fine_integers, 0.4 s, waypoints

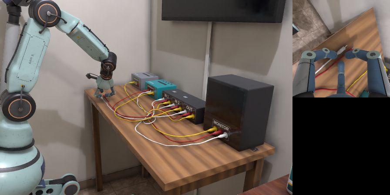R 395 204 29, 0 56 -83, 87 41 28, 23, tips 0 -20 132, 16 9 132, -17 10 133. Base. Camera 45 -1046 436, 42 85 -31, 90 -44 1
39543,20365,2904,-13771,-23791,-7304,2264,0,-1964,13228,1639,931,13230,-1683,979,13259,0,0,0

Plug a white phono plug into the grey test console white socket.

39081,20762,2036,-14031,-23752,-7093,2285,0,-1891,13298,1596,915,13219,-1757,929,13274,4,-1,-1
